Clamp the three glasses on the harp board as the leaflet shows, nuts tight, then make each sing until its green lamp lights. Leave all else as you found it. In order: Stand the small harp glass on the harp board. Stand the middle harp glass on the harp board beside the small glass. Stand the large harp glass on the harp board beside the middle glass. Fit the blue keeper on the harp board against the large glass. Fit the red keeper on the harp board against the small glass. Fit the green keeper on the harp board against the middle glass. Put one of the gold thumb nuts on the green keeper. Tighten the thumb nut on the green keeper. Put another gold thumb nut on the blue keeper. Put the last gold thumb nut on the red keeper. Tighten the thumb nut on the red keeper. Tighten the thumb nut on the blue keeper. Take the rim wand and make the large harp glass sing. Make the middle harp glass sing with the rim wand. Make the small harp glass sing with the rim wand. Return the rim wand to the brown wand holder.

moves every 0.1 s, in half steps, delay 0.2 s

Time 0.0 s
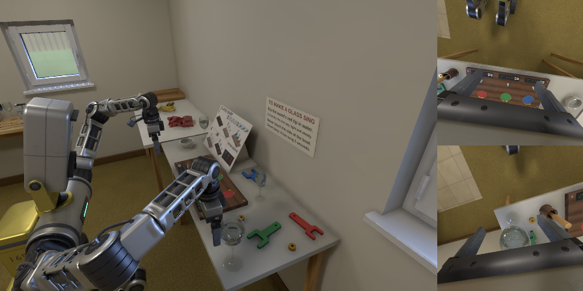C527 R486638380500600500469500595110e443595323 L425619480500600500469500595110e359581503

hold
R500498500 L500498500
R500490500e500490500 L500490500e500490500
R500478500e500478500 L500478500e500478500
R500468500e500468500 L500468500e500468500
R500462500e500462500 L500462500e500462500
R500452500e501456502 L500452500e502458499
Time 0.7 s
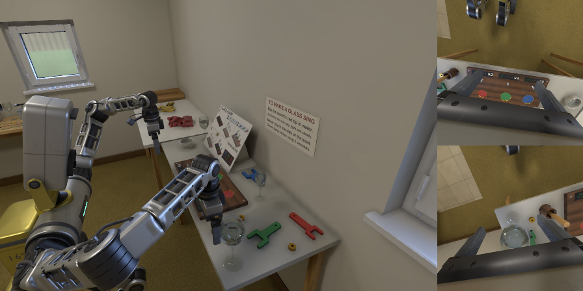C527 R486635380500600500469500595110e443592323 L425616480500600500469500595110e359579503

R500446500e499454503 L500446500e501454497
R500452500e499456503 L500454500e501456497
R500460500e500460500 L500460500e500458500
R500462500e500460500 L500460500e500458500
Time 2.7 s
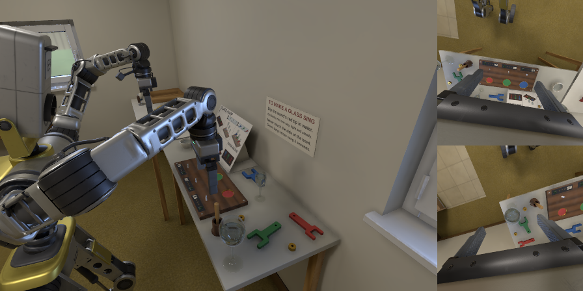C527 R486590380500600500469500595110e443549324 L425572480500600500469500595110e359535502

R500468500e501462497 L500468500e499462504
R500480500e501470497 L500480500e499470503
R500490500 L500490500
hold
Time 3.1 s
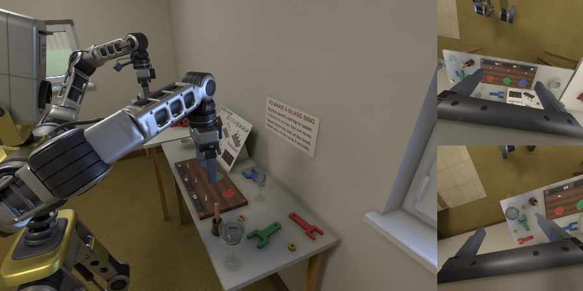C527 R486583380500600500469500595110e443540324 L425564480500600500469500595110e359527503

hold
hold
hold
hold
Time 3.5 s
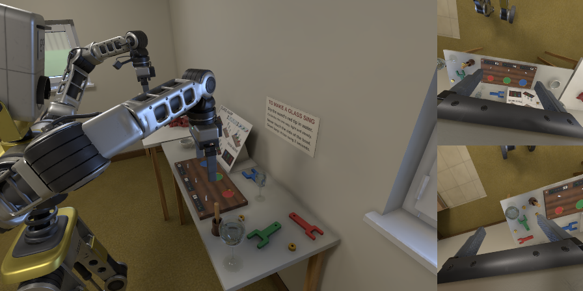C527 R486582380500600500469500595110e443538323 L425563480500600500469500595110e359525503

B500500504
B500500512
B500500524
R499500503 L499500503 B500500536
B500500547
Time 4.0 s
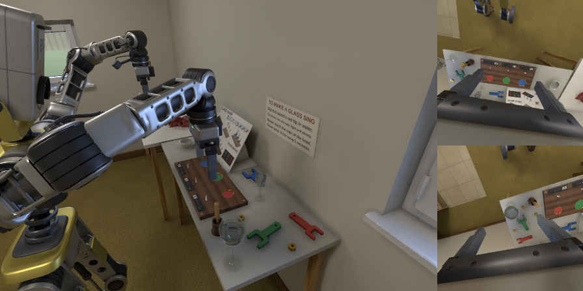C527 R486582382500600500468500595110e444538325 L424562481500600500468500595110e357525503

R499500503 B500500556
R501500502 L498500501 B500500564
B500500570
B500500575
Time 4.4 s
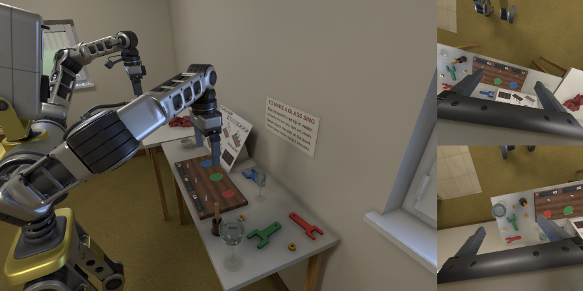C527 R487582400500600500456500590110e452538337 L412562490500600500456500590110e343525502

R498498501 B500500578
B500500580
L498500501 B500500579
R500500500 B500500577
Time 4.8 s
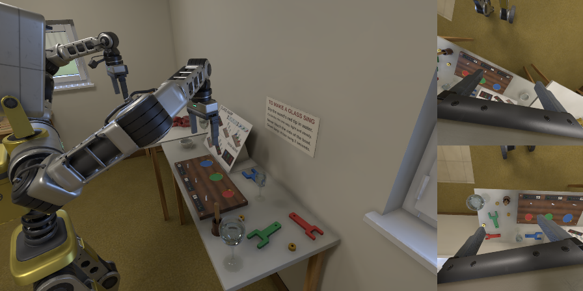C527 R482582429500600500437500578110e462538361 L389563501500600500437500578110e319525498

B500500573
B500500567
B500500560
L502498499 B500500551
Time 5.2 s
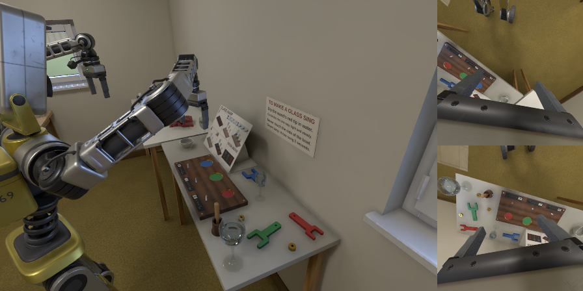C527 R470582458500600500421500561110e466538386 L363563506500600500421500562110e296525487

B500500542
R502500499 L502500499 B500500531
L502500499 B500500519
R503500497 B501500508
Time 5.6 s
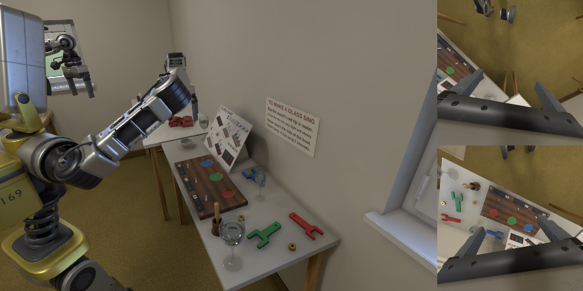C527 R458582475500600500412500548110e466538404 L345562506500600500412500548110e282525477

L504500501 B505500501
B515500499
B526500500
B537500500
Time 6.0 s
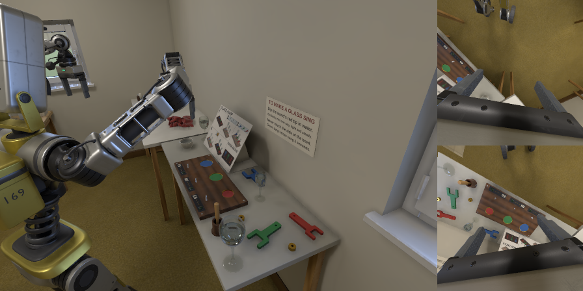C527 R456581479500600500411500545110e466538409 L342562506500600500411500545110e279525475

B546500500
B554500500
B560500501
B565500500
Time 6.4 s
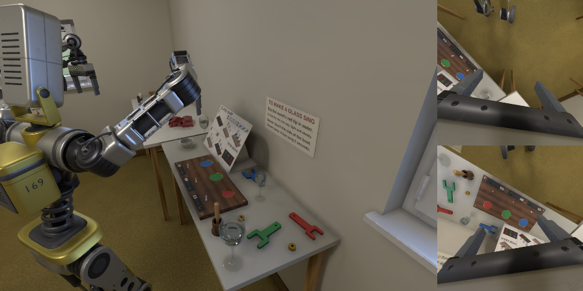C527 R463581492500600500411500545110e473538421 L349562519500600500411500545110e286525488

B567500500
L500500500 B568500500
B567500500
B565500500
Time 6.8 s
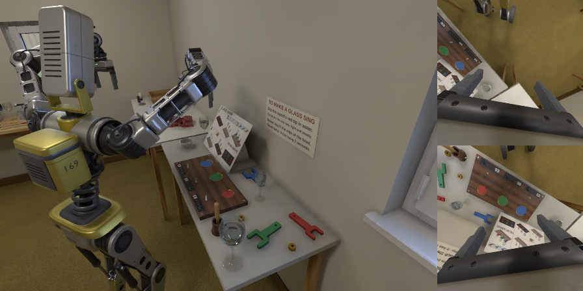C527 R475582516500600500411500545110e485538445 L361563544500600500411500545110e298525512

B560500500
B554500500
B546500500
B537500500
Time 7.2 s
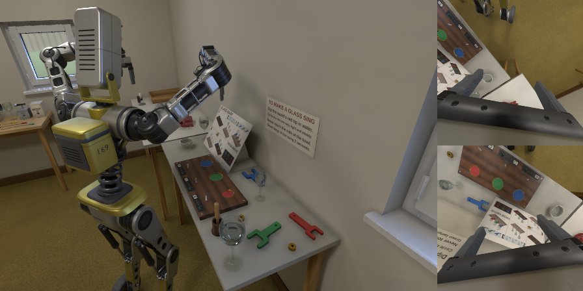C527 R488582541500600500411500545110e497538470 L374563569500600500411500545110e311525537

B527500500
B517500500
B507500499
B501500493
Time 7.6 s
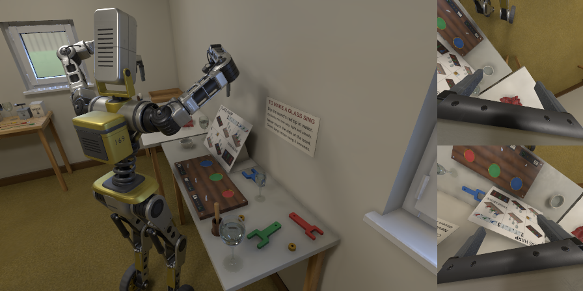C527 R496582556500600500411500545110e505538485 L381563584500600500411500545110e319525552

B499500482
B499500470
L504500501 B500500458
R504500499 B501500447
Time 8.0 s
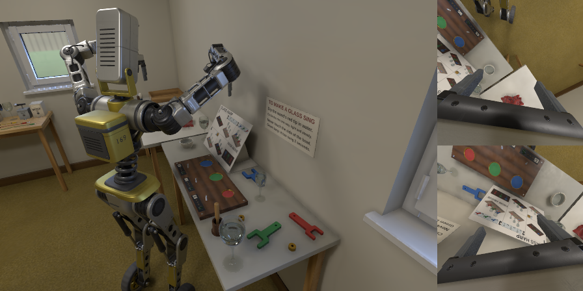C527 R498581555500600500412500547110e506538484 L384562585500600500412500547110e321525555

L502500499 B501500438
R501500497 B500500431
B500500426
B500500423
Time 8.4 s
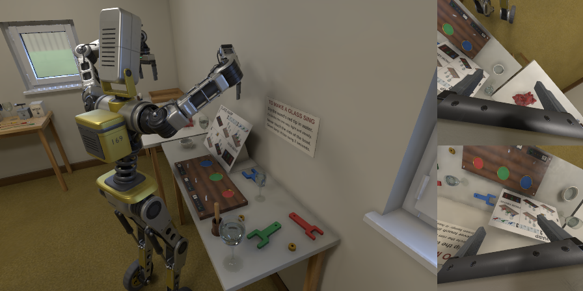C527 R510582538500600500420500560110e507538467 L402562585500600500420500560110e335525565

L502500499 B500500422
B500500423
B500500426
B500500430
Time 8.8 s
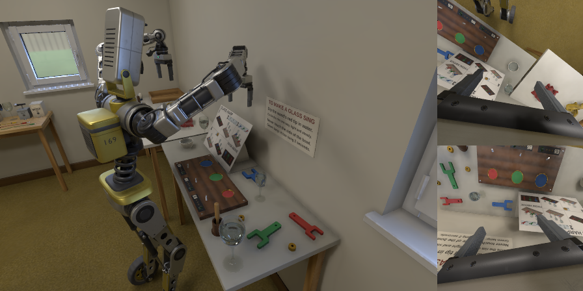C527 R521582510500600500435500576110e503539441 L427563580500600500435500576110e357525576

R500500500 B500500437
L498500501 B500500445
B500500455
B500500466
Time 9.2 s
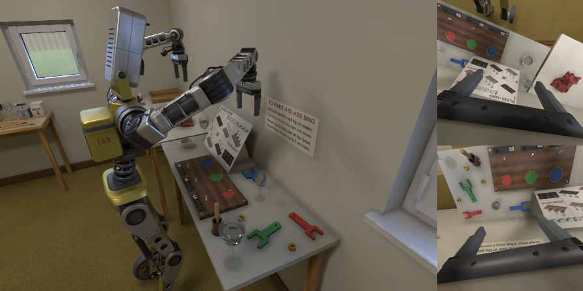C527 R527582483500600500453500588110e494539419 L449562570500600500453500588110e380525581

R499500503 L499500503 B500500479
B500500491
R499500504 L497500503
hold
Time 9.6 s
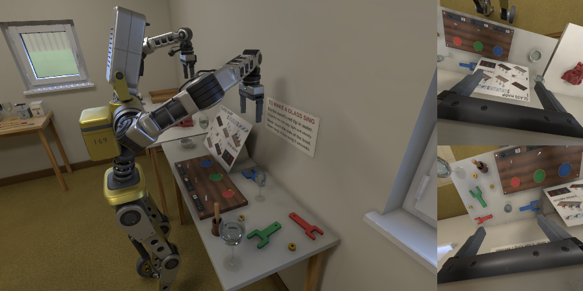C527 R527582468500600500463500593110e488539409 L459562564500600500463500593110e391525582

L500500500
hold
hold
hold
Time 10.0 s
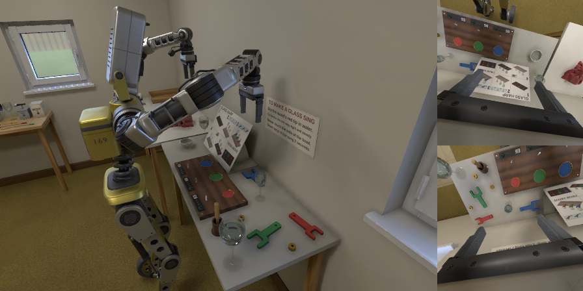C527 R527582469500600500463500593110e488539409 L459562564500600500463500593110e391525582

R503506497503506501460
R505516492507512502460
R512532481511524502460
R518546472518536504474
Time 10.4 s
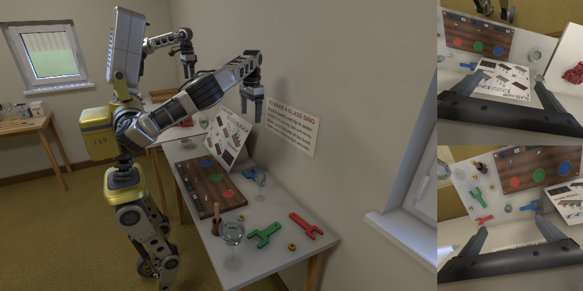C527 R527582468500600502465498594086e488539408 L459562564500600500463500593110e391525582

R524560466524548508500
R528570460528556513500
R529576458529560517500
R528578460531560521500e487550439
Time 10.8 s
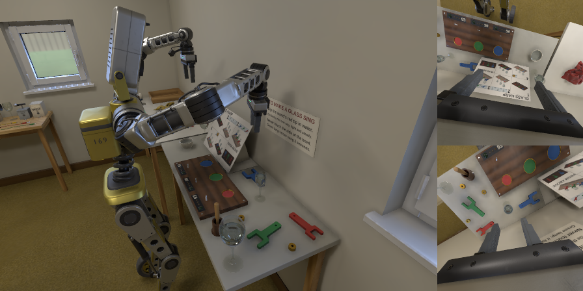C527 R531593462498599516494483598045e488545399 L459562564500600500463500593110e391525582

R524580466530558523500
R523582468528558526500
R518584474528556530500
R516586479529554534500
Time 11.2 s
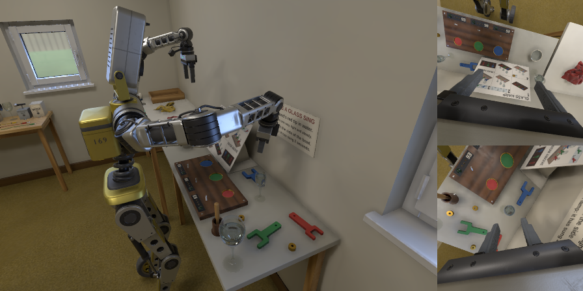C527 R537610454495592539540466585045e486556386 L459562564500600500463500593110e391525582

R512588485528552537500
R509590490528552541500
R508592493526548544500
R507592491527544546500e508552510
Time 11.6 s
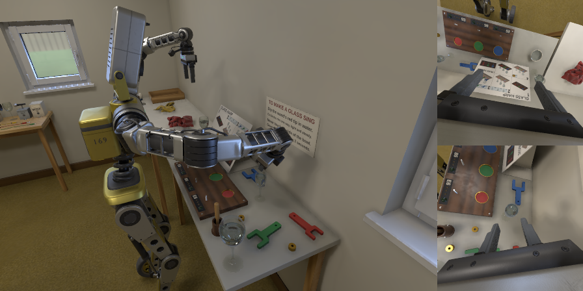C527 R540629450492579560578467554045e484568380 L459562564500600500463500593110e391525582

R507594491525540546500e512556521
R509594495522536543500e515566531
R506588506515524529500e515564537
R502576516509512514500e514554538
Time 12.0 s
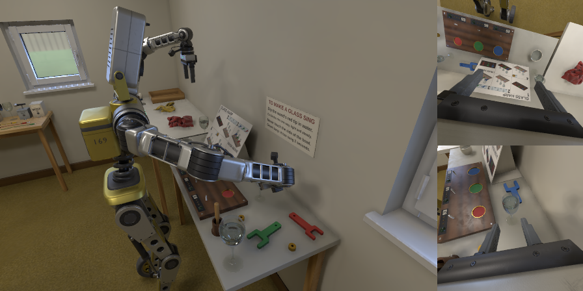C527 R542649448490563577597491521045e486580382 L459562564500600500463500593110e391525582

R499552520504504505500
R499528515
R499510509
R500506506
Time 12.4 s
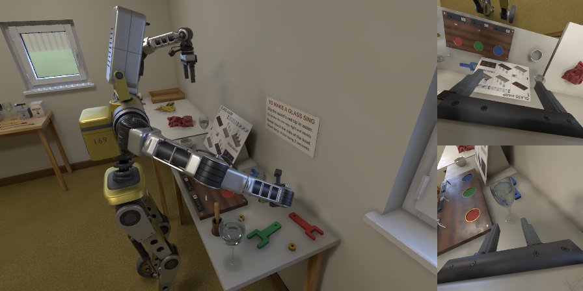C527 R542663451490557581599500512045e489592390 L459562564500600500463500593110e391525582

hold
hold
R500500500
hold
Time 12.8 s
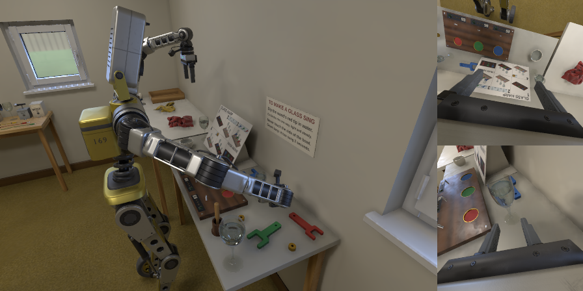C527 R542664452490557581599500512045e490593391 L459562564500600500463500593110e391525582

hold
R498506507
R497512516
R494524532
R493534545
R492540556
R492540556
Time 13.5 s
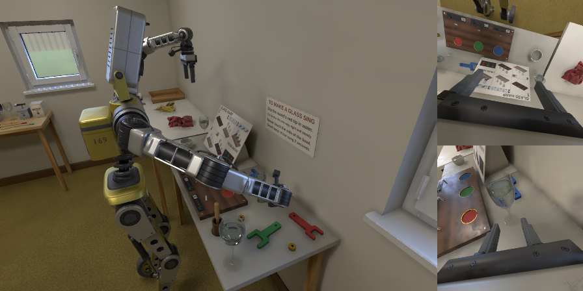C527 R542667455490557581599500512045e490595393 L459562564500600500463500593110e391525582

R493534547
R495526538
R497518527
R498512518
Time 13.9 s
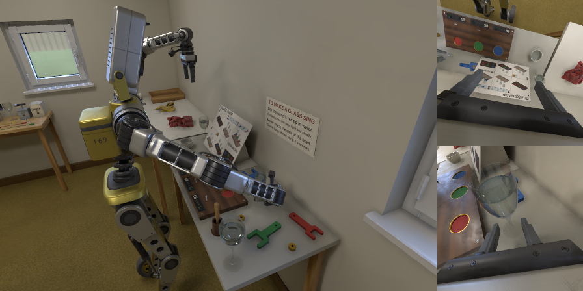C527 R540675467490557581599500512045e492600401 L459562564500600500463500593110e391525582

R499506509
hold
R500500500
R500500500500500500460
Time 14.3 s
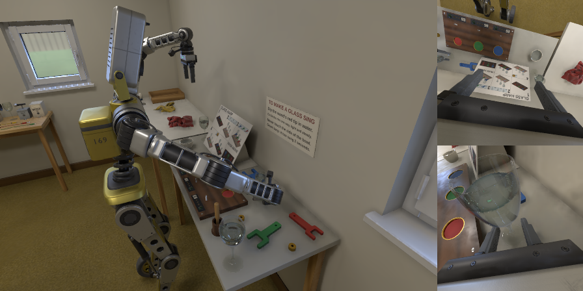C527 R540678471490557581599500512045e492603404 L459562564500600500463500593110e391525582

R500500500500500500460
R500500500500500500463
hold
hold
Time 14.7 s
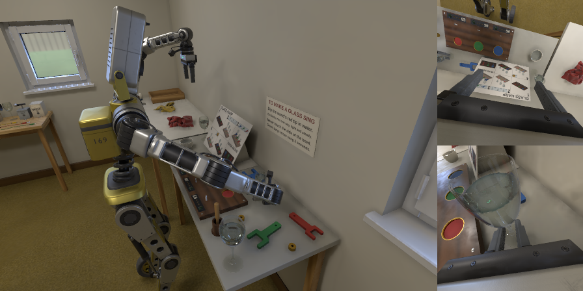C527 R540678471490557581599500512008e492603404 L459562564500600500463500593110e391525582

hold
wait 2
R500492500 L498506507499494498460
R500482500 L496512518498488494460e490520519
R496464499 L492522537499476490460e479542537
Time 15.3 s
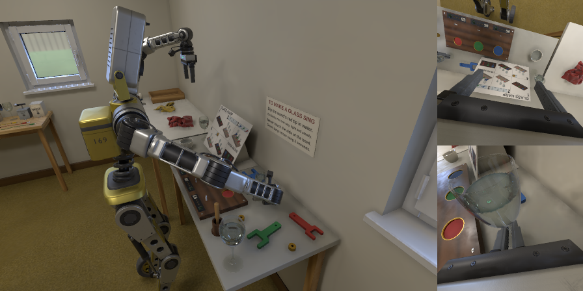C527 R540678471490557581599500512008e492603404 L459563564500600500462500593110e391525582

R485450501500496500500 L489534553497464486474e471562549
R466448506500484500500 L487546571493452481500e456580556
R444458510501474502500 L484554585488442479500e443594554
R423472511501466502500e502468487 L483558593485436476500e438600546
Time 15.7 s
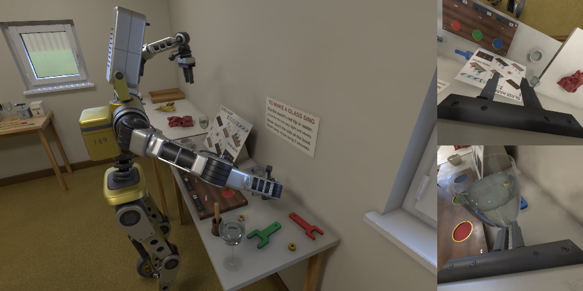C527 R537670471488557581599500514008e492597399 L458568573508600499444506583045e387533589

R410482511500464500500 L481560596483436476500
R407486512500464500500 L483562595481436477500
R408490510500464500500 L481562596477436477500
R414492510501466502500 L482560598473438478500
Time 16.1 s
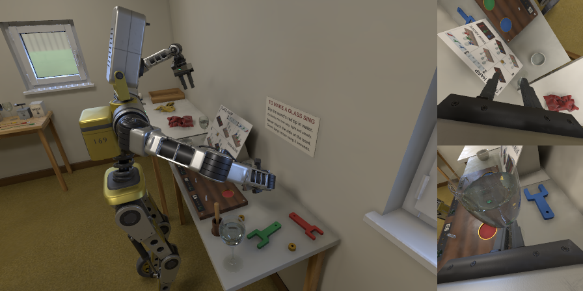C527 R521664474469558576593500538008e492591396 L454581593527596496416526547045e374553599

R424498508501470502500 L482558598471440479500
R445514507500480500500 L481558596469440479500
R466530506500490500500 L481560596465442479500
R484530502e505512515 L483562593462444477500
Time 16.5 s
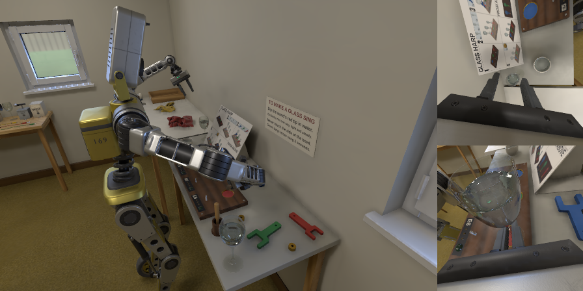C527 R503664476452557567581500558008e492589394 L450594614545589493411545499045e363571599

R496520501e504506511 L483564589460444478500
R502510499 L487568575457446480500
L491576558455450480500e485508495
R500502500 L495588540451452482500e488498496
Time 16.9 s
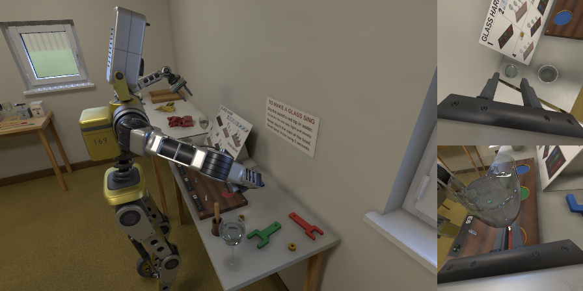C527 R500669476451557565580500560008e493591397 L446607633562578491430550450045e356581597

L499596526451454482500e493492498
L503596514451460482500e503488503
L504594505453464483500e518488508
L502592499457470486500
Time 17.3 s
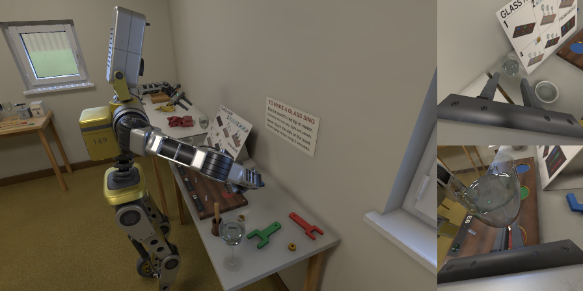C527 R500669476451558565580500560008e493592397 L445627641575565489459532414045e354582596

L502586499464476488500
L503584501471480489500e564494519
Re497502499 L513582502478486493500e571514519
L523578500488492496500
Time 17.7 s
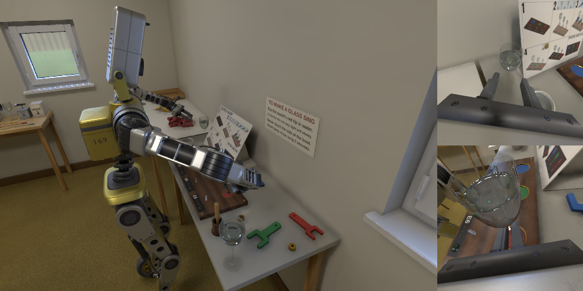C527 R500669476451558565580500560008e493592397 L446646641584553487480508402045e360579599

L528570494492496496500
L521550493
L512516498500498500500
L506506498e497510499
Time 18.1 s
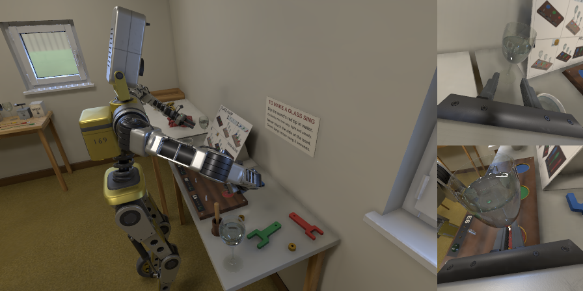C527 R501670476451558565580500560008e493592397 L450661641586550487485500401045e375584602

L504504499
L501504502
hold
hold
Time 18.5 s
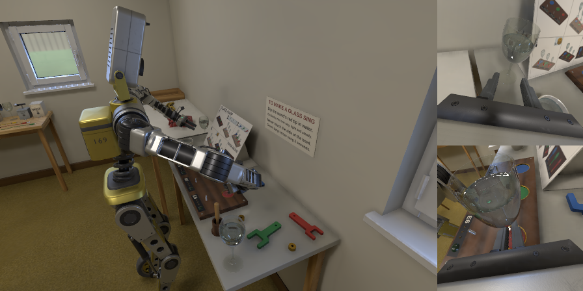C527 R500670476451558565580500560008e493592397 L451662640586550488486500401045e376586602

hold
R500504500 L508504497
R500510500 L518510496
R500512500 L534520494
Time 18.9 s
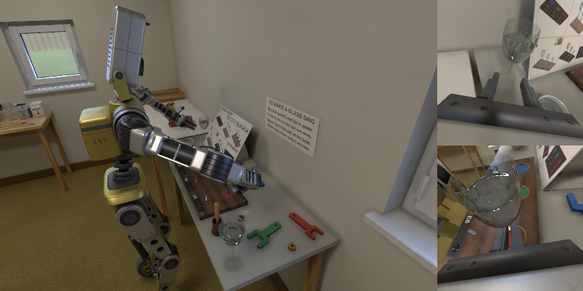C527 R500670476451558565580500560008e493592397 L451662641586550488486500401045e377586602

R501512497 L546530492
R501512497 L556534490
R500510500 L557534492
R500506500 L550530493
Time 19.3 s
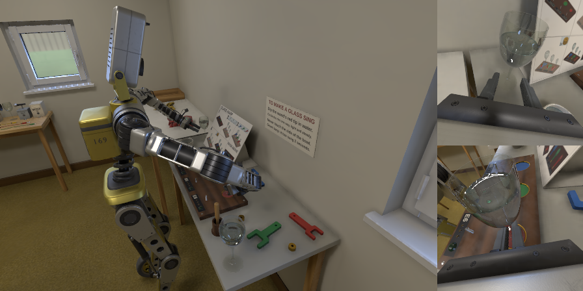C527 R500672476451558565580500560008e493593398 L459667639586550488486500401045e382590601

R500502500 L538524495
L526516497
L518510498
L510504499
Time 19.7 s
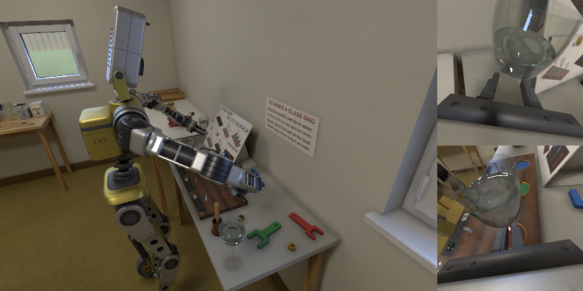C527 R500673476451557566580500560008e492594398 L469673638586550488486500401045e392597599

hold
L501500502
L501500502500500500460
L500500500500500500460
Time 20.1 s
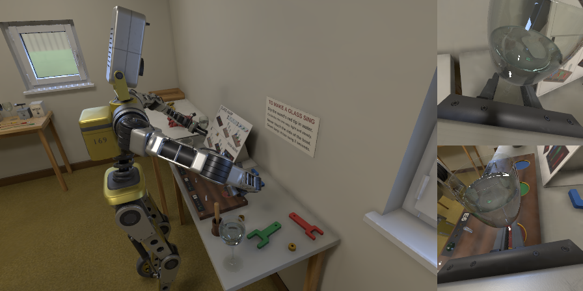C527 R500673476451557566580500560008e492594398 L471674637586550488486500401045e395599598

L500500500500500500467
L500500500
hold
hold
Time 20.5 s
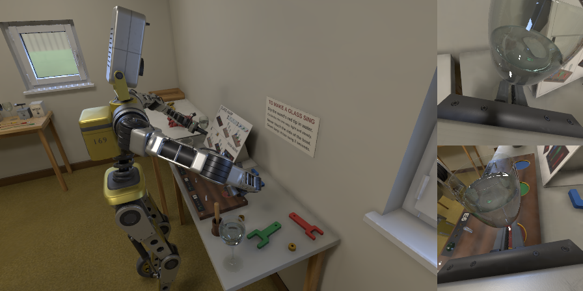C527 R500673476451557566580500560008e492594398 L471674637586550488486500401008e395599598

hold
hold
R500504500500500500506
R500508500
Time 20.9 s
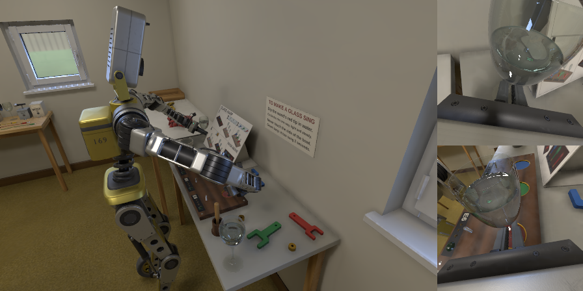C527 R500673476451557566580500560008e492594398 L471674637586550488486500401008e395599598

hold
R500510500498500501510
R500510500498500501506
R500500500500500500517
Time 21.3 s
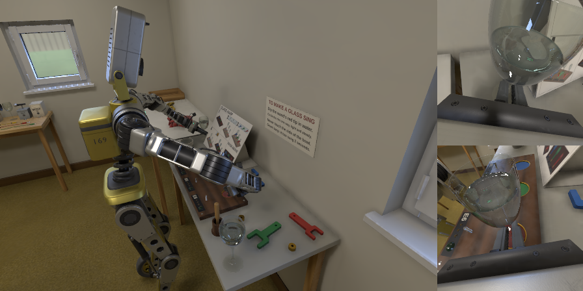C527 R500674476451557566580500560018e492595398 L471674637586550488486500401008e395599598

R505490492 L500492500
R514480480 L500482500
R529460462 L499462498
R540440445 L497446491
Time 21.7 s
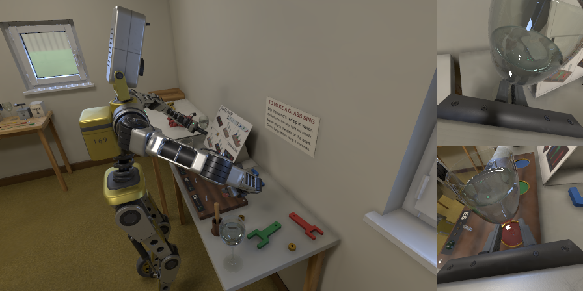C527 R501673475451557565580500560035e492595398 L471673637586550488486500401008e395598599

R532412435 L488434472500504500500
R512394434e474432435 L481430452497510499500
R499392443 L474432435497516499500
R493406456 L472440423500522500500
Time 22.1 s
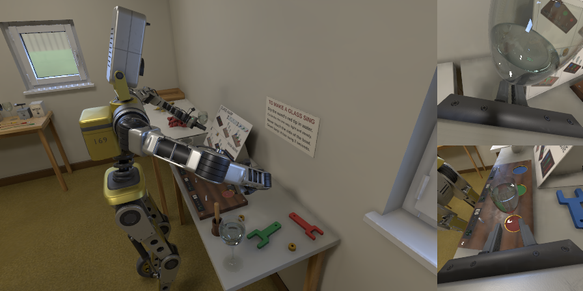C527 R508658463451557566580500560035e490588390 L470662633585550486484500401008e386588602

R494432470 L472442417500526500500
R495458481 L470444415499528498500
R497482492 L470444415497528499500
R499494498 L471446415498528501500
